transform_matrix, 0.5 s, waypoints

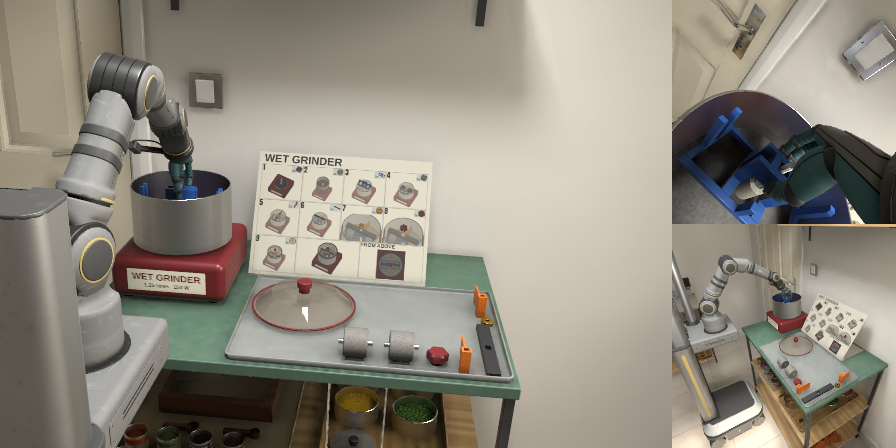R 601 4 1011, 0 0 -100, 100 0 0, 23, tips 13 20 104, 20 56 105, 5 56 105. Base. Camera -783 -438 1506, 93 6 -37, 8 -100 4
matrix: 0.003 1.000 0.001 0.601 1.000 -0.003 0.005 0.004 0.005 0.001 -1.000 1.011; gripper: 0.023; thumb: 0.013 0.020 0.104; index: 0.020 0.056 0.105; middle: 0.005 0.056 0.105
base: 0.000 0.000 0.000

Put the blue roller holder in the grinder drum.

matrix: 0.002 1.000 0.001 0.601 1.000 -0.002 0.004 0.004 0.004 0.001 -1.000 0.996; gripper: 0.008; thumb: 0.014 0.040 0.099; index: 0.019 0.045 0.102; middle: 0.005 0.047 0.101
